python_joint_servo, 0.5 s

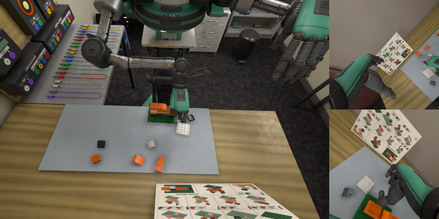R joints 62 17 -85 106 24 -89 82, 425 64 139, 1 -1 -100, 100 6 1, 29, tips 16 16 109, 16 77 110, 6 44 74, -10 40 66, -21 39 60. L joints 80 61 -37 109 79 -99 25, 458 261 486, 0 0 -100, -97 25 0, 96, tips 15 12 123, 21 -106 124, 4 -106 125, -13 -107 122, -28 -104 102. Torso joints 345. Base. Camera 773 -18 739, -53 1 -85, -3 100 3
right.servo_j([1.089, 0.305, -1.481, 1.847, 0.427, -1.551, 1.431])
right.gripper.move(0.029)
right.move_thumb(0.016, 0.016, 0.109)
right.move_index(0.016, 0.077, 0.110)
right.move_middle(0.006, 0.044, 0.074)
right.move_ring(-0.010, 0.040, 0.066)
right.move_little(-0.021, 0.039, 0.060)
left.servo_j([1.405, 1.057, -0.652, 1.902, 1.386, -1.734, 0.444])
left.gripper.move(0.096)
left.move_thumb(0.015, 0.012, 0.123)
left.move_index(0.021, -0.106, 0.124)
left.move_middle(0.004, -0.106, 0.125)
left.move_ring(-0.013, -0.107, 0.122)
left.move_little(-0.028, -0.104, 0.102)
torso.move(0.345)
base.move(0.000, 0.000, 0.000)

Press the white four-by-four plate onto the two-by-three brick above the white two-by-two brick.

right.servo_j([1.005, 0.118, -1.543, 1.558, 0.315, -1.569, 1.640])
right.gripper.move(0.035)
right.move_thumb(0.015, 0.013, 0.111)
right.move_index(0.015, 0.081, 0.112)
